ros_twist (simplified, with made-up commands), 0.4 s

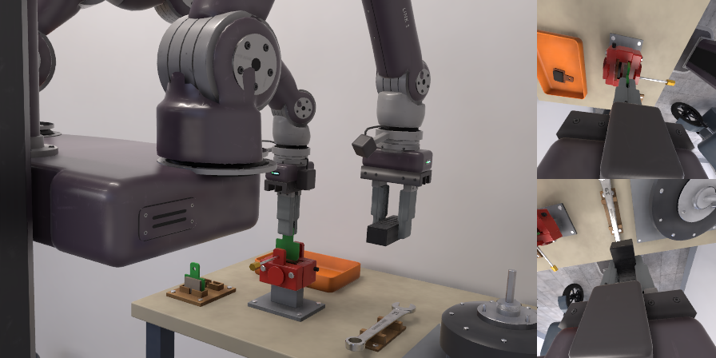R 415 -251 211, 1 1 -100, 1 -100 -1, 31. L 479 -20 159, 0 0 -100, -100 0 0, 4. Base. Camera -443 -603 427, 81 56 -16, 57 -82 4

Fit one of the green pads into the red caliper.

right_twist: {linear: {x: 0.000, y: 0.000, z: 0.000}, angular: {x: 0.00, y: 0.00, z: 0.00}}
right_gripper: {position: 0.000}
left_twist: {linear: {x: -0.002, y: 0.012, z: -0.012}, angular: {x: -0.02, y: 0.01, z: 0.00}}
left_gripper: {position: 0.000}
cmd_vel: {linear: {x: 0.000, y: 0.000}, angular: {z: 0.000}}
